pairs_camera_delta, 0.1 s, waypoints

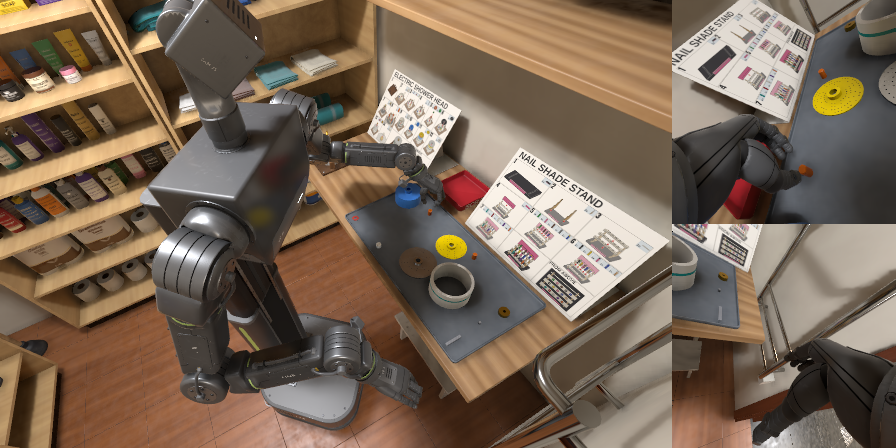R 127 352 723, 11 65 75, 96 14 -26, 81, tips 13 -10 103, 18 89 104, 3 90 105, -11 90 102, -24 88 86. L 331 -77 1149, 12 65 75, -94 -17 29, 23, tips 13 -21 105, 20 -57 105, 5 -57 105, -8 -34 55, -18 -33 50. Base. Camera 925, -11 -65 -75

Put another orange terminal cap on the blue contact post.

R: position x=+0 y=+0 z=+0 rotation rx=+0.0 ry=+0.0 rz=-0.1 thumb thumb_x=+0 thumb_y=+0 thumb_z=+0 | L: position x=+2 y=+5 z=+7 grip=+1 thumb thumb_x=+0 thumb_y=+0 thumb_z=+0 index index_x=+0 index_y=-1 index_z=+0 middle middle_x=+0 middle_y=+0 middle_z=+0 ring ring_x=+0 ring_y=+0 ring_z=-1 little little_x=+0 little_y=+0 little_z=+0 | base forward=+0 left=+0 turn_left=+0.0
